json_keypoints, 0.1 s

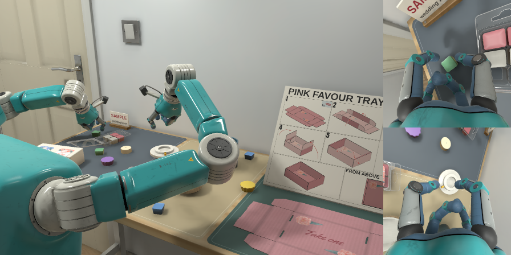R 532 -125 138, 20 53 -83, 93 -35 0, 43, tips 0 -28 123, 28 0 123, 0 28 123, 17 0 79. L 570 253 35, 52 21 -83, 37 -93 -1, 43, tips 0 29 123, 28 0 123, 0 -28 123, 17 0 79. Base. Camera -323 -848 540, 76 54 -35, 57 -82 -2
{"right": {"points": [507.6, -188.2, 237.4, 502.1, -113.7, 138.4, 561.2, -136.1, 138.4], "thumb": [0.0, -28.3, 123.0], "index": [28.0, 0.0, 123.0], "middle": [0.0, 28.3, 123.0], "ring": [17.1, 0.0, 79.4]}, "left": {"points": [507.5, 227.3, 134.5, 581.8, 223.3, 35.2, 558.6, 282.3, 35.7], "thumb": [0.0, 28.6, 123.0], "index": [28.0, 0.0, 122.9], "middle": [0.0, -28.2, 123.1], "ring": [17.2, 0.0, 79.3]}, "base": [0.0, 0.0, 0.000]}

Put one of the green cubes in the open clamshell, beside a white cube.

{"right": {"points": [507.7, -188.3, 237.4, 502.0, -113.7, 138.3, 561.4, -136.3, 138.3], "thumb": [0.0, -28.7, 123.4], "index": [28.5, 0.0, 123.5], "middle": [0.0, 28.2, 123.1], "ring": [17.1, 0.0, 79.3]}, "left": {"points": [508.2, 229.0, 121.4, 582.7, 225.0, 22.1, 559.3, 284.3, 22.6], "index": [27.7, 0.0, 122.9], "middle": [0.0, -28.5, 123.2], "ring": [17.2, 0.0, 79.1]}}
